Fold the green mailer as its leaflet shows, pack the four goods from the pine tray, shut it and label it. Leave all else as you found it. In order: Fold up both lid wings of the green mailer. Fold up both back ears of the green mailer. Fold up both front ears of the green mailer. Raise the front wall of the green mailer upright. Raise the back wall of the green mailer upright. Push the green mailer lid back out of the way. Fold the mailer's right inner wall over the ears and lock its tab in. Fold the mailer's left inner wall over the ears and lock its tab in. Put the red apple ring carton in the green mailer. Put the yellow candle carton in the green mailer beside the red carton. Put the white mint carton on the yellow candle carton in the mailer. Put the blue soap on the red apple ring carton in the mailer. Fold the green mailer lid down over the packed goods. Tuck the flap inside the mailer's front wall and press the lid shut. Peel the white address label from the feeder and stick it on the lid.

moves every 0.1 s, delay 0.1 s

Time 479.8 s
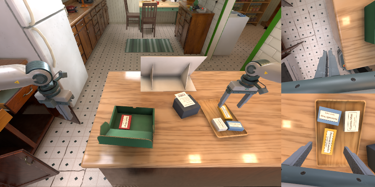C545 R636647374500600500400500503101e652553294 L416632343500600500600500491004e351547290

R498530497500501500460
R498537497500501500476e493516508
R499530498
R500518499
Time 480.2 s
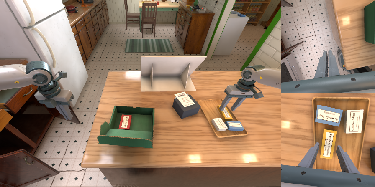C545 R636657374500600500400500504057e650558296 L416631343500600500600500491004e351547290

hold
hold
hold
hold
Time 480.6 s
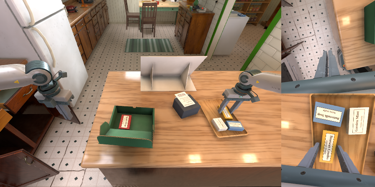C545 R636660374500600500400500504057e650559296 L416631343500600500600500491004e351547290

R500499499500500500497
R500499499500500500496
R500499499500500500497
hold
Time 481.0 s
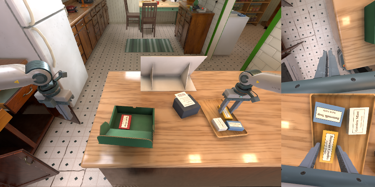C545 R636660374500600500400500504051e650559296 L416631343500600500600500491004e351547290

R500499498500500500497
hold
R500499499500500500497
hold
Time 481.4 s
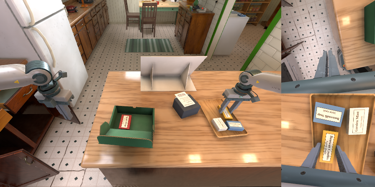C545 R636660374500600500400500504045e650559296 L416631343500600500600500491004e351547290

R499499499500500500497
hold
R499494499
R494474498
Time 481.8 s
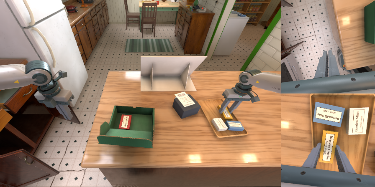C545 R636660374500600500400500504044e650559296 L416631343500600500600500491004e351547290

R487452497
R471443494
R456448491
R442463489500501500500e494479507
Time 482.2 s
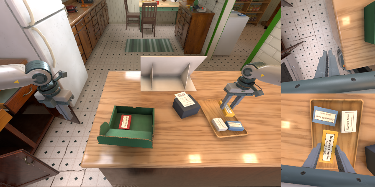C545 R629644373500600500400500504044e652550294 L416631343500600500600500491004e351547290

R435478489e488485515
R430490488e484491520
R428495487e481495523
R428498486e477495526
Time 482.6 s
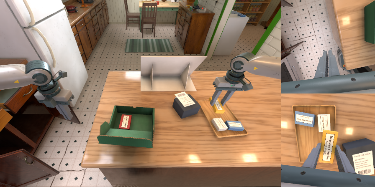C545 R605637369501600500400501505044e647546300 L416631343500600500600500491004e351547290

R429499486500501501500
R429499486
R429498487
R429499487
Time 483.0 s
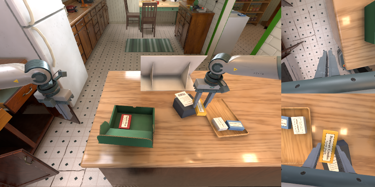C545 R579635364500600500400500506044e637543310 L416630343500600500600500491004e351547290

R429499487e460499533
R429499487500501501500e454498534
R429499487
R429499486
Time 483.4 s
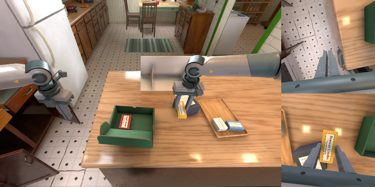C545 R552636360500600500400500506044e622544322 L416631343500600500600500491004e352547290

R429499486
R430500487500501500500
R430502487e441504524
R431505487e439507521
